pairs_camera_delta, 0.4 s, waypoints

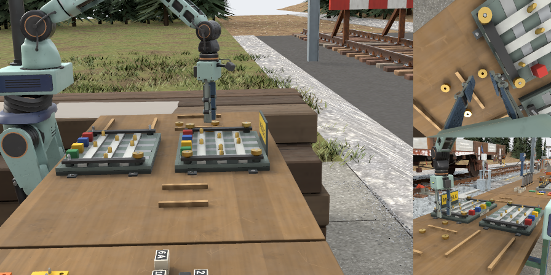R 11 -77 1895, 2 97 22, -28 22 -94, 44. Base. Camera 439, -2 -97 -24

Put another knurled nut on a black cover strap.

position x=-1 y=+42 z=+9 rotation rx=+0.0 ry=+0.0 rz=-0.2 | base forward=+0 left=+0 turn_left=+0.0
